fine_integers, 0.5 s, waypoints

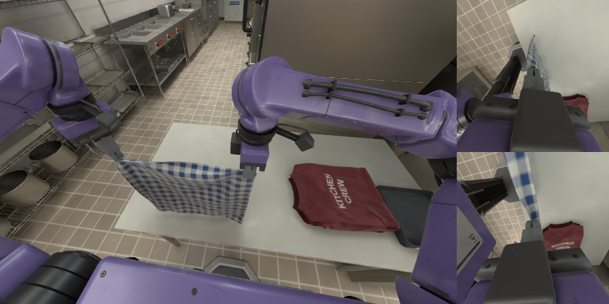R 338 -11 367, -5 0 -100, 100 2 -5, 2. L 333 334 388, -5 0 -100, 87 -49 -4, 2. Base. Head 8 50. Camera 127 11 691, 64 9 -77, 14 -99 0
33750,-1114,36680,-21804,-22140,562,231,33264,33432,38799,-26919,-15762,692,176,0,0,0,1388,8710

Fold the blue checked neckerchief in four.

34053,-1056,35072,-21805,-22137,565,503,33690,33398,37286,-26819,-15707,766,0,0,0,1,1391,8712
